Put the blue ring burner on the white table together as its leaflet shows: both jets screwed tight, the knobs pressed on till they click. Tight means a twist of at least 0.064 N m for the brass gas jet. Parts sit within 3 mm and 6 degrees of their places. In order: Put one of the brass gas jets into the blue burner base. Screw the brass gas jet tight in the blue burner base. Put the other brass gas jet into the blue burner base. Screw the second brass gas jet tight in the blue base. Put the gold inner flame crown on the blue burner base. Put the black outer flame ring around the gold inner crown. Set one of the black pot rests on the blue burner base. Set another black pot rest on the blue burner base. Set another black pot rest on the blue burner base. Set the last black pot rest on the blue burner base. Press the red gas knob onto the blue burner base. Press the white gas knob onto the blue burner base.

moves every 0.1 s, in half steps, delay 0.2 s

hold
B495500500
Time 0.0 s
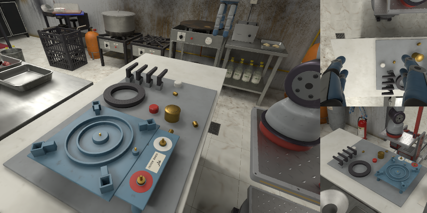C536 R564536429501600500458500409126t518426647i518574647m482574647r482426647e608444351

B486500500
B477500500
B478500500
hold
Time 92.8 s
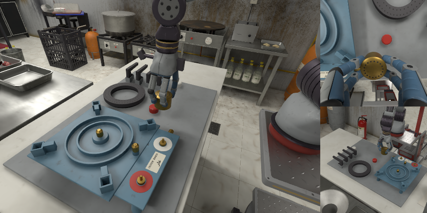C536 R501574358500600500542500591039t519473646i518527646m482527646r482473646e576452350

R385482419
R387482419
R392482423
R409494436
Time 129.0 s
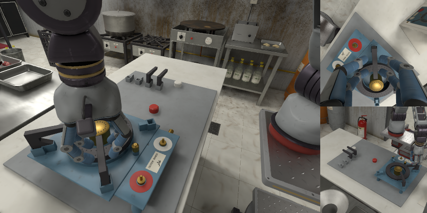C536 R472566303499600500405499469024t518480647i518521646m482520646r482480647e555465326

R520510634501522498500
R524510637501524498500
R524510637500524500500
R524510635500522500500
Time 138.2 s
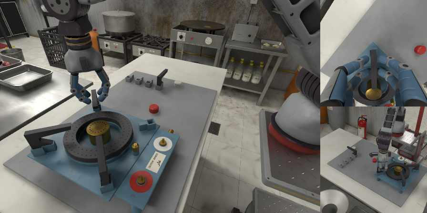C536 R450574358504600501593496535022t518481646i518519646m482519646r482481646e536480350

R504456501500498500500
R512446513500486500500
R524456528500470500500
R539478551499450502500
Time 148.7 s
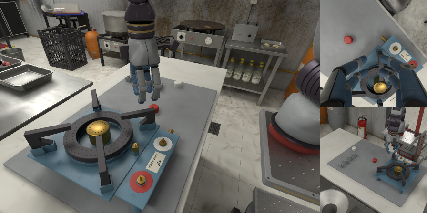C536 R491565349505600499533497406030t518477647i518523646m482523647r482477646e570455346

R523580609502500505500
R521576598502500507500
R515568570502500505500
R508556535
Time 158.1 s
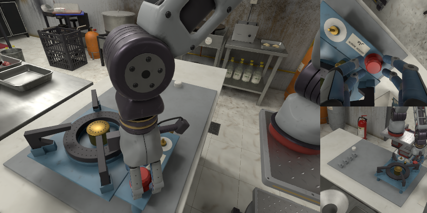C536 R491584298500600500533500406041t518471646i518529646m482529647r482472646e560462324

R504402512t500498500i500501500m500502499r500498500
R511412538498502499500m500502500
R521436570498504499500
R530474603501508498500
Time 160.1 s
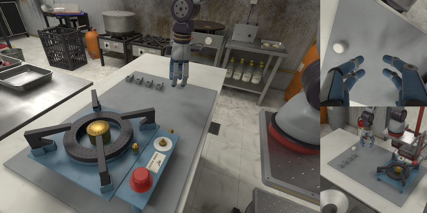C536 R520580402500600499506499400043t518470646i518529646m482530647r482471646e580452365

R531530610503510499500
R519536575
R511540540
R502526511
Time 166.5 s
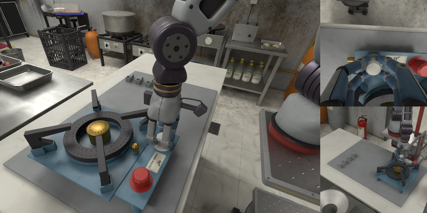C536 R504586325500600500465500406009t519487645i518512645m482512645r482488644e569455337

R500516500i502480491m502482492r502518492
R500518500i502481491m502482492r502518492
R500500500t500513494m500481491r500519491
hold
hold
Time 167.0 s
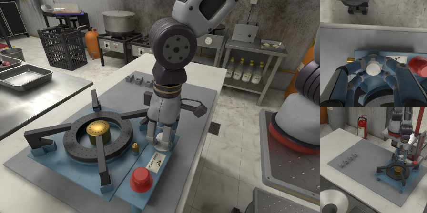C536 R504586325500600500465500406009t519487645i518512644m482512645r482488644e569456337

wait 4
R500498500
R500496500
hold
R500496500
hold
hold
hold
R500494500t499507498i500490496m500490496r500510496
Rt500501500i500499500m500499500r500501500
R500492500t500499500i500501500m500501500r500499500
R500492500
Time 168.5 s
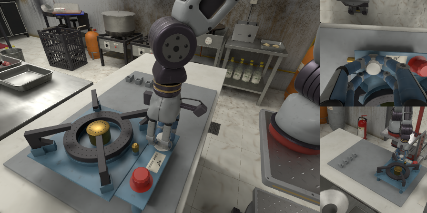C536 R504585325500600500465500406010t519486645i518513645m482512645r482487645e569455337

Rt500500499i500500499m500500499r500500499
Rt500499499i500500499m500500499r500500499
Rt500496499i500504499m500505499r500496499
Rt499489500i500511500m500512500r500489500
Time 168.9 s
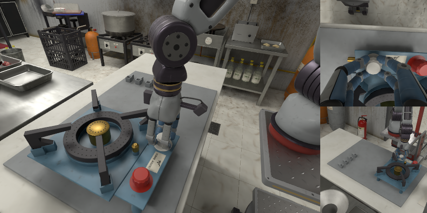C536 R504585325500600500465500406015t519484645i518515646m482514646r482485645e569455337

Rt499486501i500514500m500515500r500486500
Rt499491501i500511501m500510501r500490501
R502498501t500498501i500504501m500504501r500496501
R502480501
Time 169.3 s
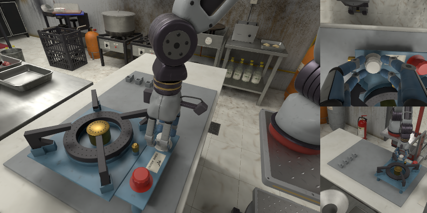C536 R503584325500600500465500406037t519472646i518526646m482526645r482474645e570455337

R503456503
R510430514
R520414531t500497500i500502500m500503500r500498500
R532408552t500494500i500506500m500506500r500494500
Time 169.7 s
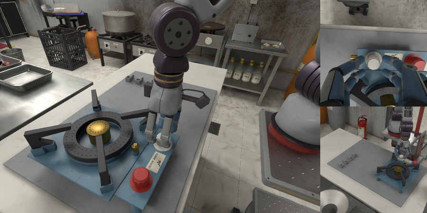C536 R504578326500600500465500406039t519472646i518528646m482528646r482472646e573454337

R538414563t500491500i500510500m500509500r500491500
R538426563t500489500i500511500m500511500r500489500
R535438556t500489500i500512500m500512500r500488500
R524454543t500489500i500512500m500512500r500488500
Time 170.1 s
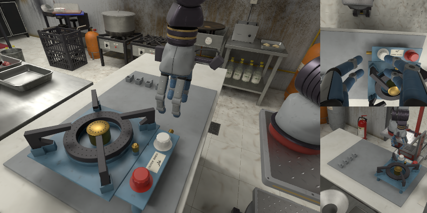C536 R510561336500600499465499406053t519466646i518534647m482534646r482466646e588448342

R517468530
R508486514
R504496506
hold
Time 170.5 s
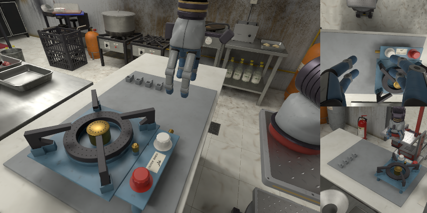C536 R515552344500600499465499406077t519454646i518547647m482546646r482454646e598445345

hold
hold
hold
hold
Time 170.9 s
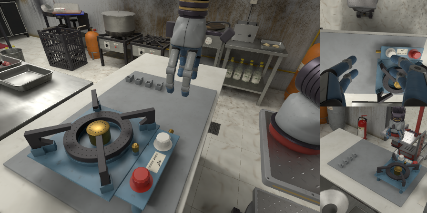C536 R515552345500600500465500406078t519453646i518547647m482547646r482453646e599445345

hold
hold
hold
hold
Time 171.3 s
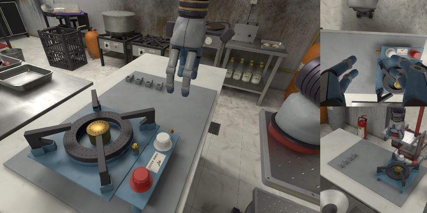C536 R515552345500600500465500406078t519453646i518547647m482547646r482453646e599445345

done
